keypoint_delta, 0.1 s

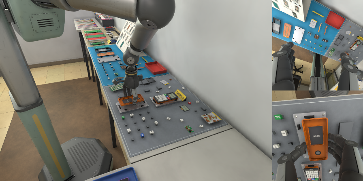R -22 515 689, 0 100 1, -36 -1 93, 55, tips 0 -39 145, 23 35 146, 0 35 146, -23 35 146. L -58 127 1156, 0 100 0, 65 0 -76, 126, tips 0 76 145, 23 -74 147, 0 -74 147, -23 -74 147. Base. Camera 557, 0 56 83, 100 0 0

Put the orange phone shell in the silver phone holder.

R506500486495500513506500485t500511498i500493499m500493499r500493499 L500500501500500500500501500 B500500500
